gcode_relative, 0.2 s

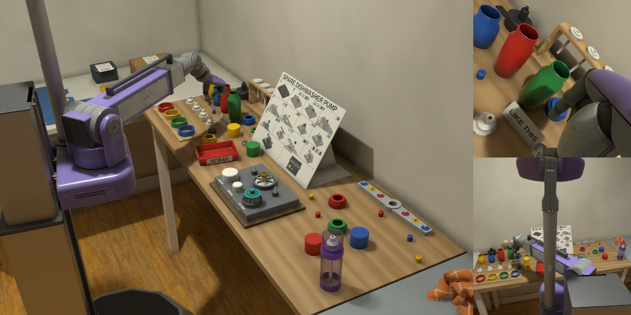R 538 443 972, 0 0 -100, 91 41 -1, 17, tips 15 23 122, 15 72 123, 6 36 87, -8 31 79, -18 32 70. Base. Camera 105 -1526 1856, 22 84 -50, 96 -28 -5

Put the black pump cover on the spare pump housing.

G91 G1 X0.0 Y0.0 Z0.0 A0.0 B0.0 C0.0 S17.3
M100 (base) 0.7 60.3 -0.1
